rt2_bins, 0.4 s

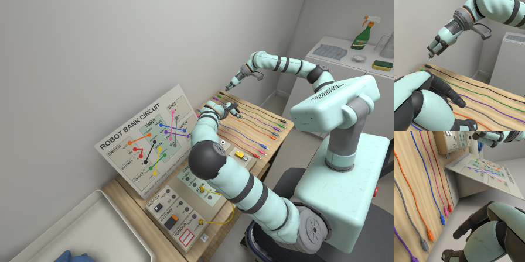R 670 -229 954, 57 7 -82, 1 100 9, 10, tips 13 23 104, 13 56 105, 6 36 62. L 505 -80 975, -54 -49 -68, -73 68 9, 12, tips 13 -22 105, 13 -57 105, 5 -36 62. Base. Camera 221 446 1568, 48 -43 -77, -74 -67 -9

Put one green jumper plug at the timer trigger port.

0 162 114 88 112 92 132 223 128 128 128 128 128 128 128 128 128 145 73 104 128 131 145 219 128 128 128 128 128 128 128 128 128 128 128 128
